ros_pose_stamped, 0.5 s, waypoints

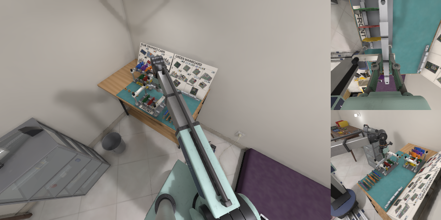R 505 596 211, 1 0 -100, 100 0 1, 13. Base. Camera 15 210 826, 47 32 -82, 56 -83 0
pose: {position: {x: 0.5055, y: 0.5961, z: 0.2106}, orientation: {x: 0.708, y: 0.706, z: 0.001, w: 0.004}}
gripper: {position: 0.0130}
base: {forward: 0.0000, left: 0.0000, turn_left: 0.000}

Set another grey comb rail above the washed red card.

pose: {position: {x: 0.4224, y: 0.6647, z: 0.1981}, orientation: {x: 0.708, y: 0.706, z: 0.000, w: 0.002}}
gripper: {position: 0.0000}
base: {forward: 0.0001, left: -0.0002, turn_left: 0.000}
